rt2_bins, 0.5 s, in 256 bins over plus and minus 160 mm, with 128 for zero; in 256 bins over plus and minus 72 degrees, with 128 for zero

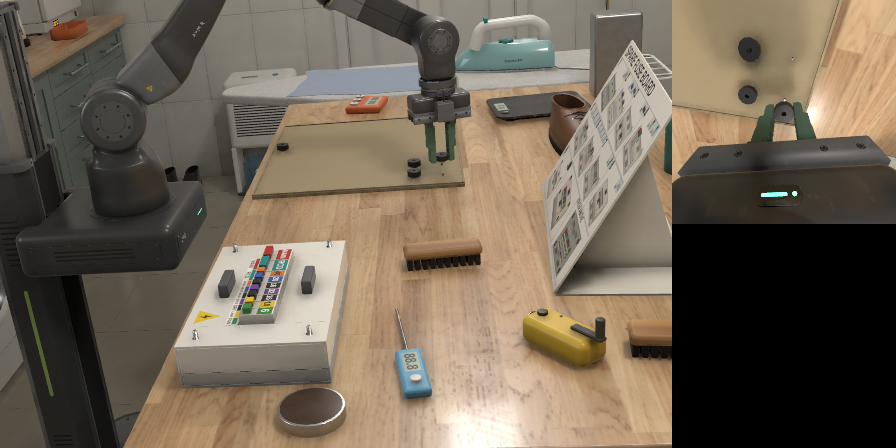R 656 88 912, 0 0 -100, 96 28 0, 25. Base. Camera 652 -1546 1460, -12 92 -38, 99 9 -10

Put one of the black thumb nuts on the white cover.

0 112 65 185 128 128 131 254 128 128 128
